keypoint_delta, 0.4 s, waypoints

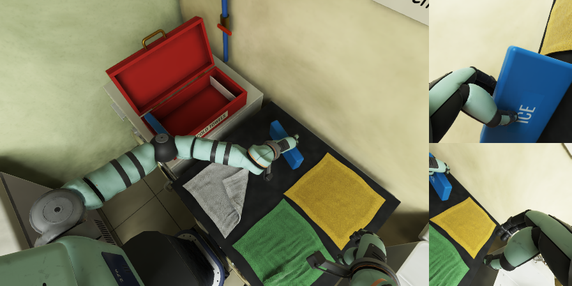R 248 529 1, 0 100 0, 75 0 66, 38, tips 13 14 104, 18 65 105, 4 65 105. L 216 735 351, 23 81 54, -88 41 -23, 27, tips 14 -15 105, 18 -55 105, 4 -55 105. Base. Camera 1693, -6 90 43, 100 7 0

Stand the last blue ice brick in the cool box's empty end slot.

R499500499497499498504499504t500500500i500500500m500500500 L486426518509495503483508498t502473492i499513496m500508497 B500500500
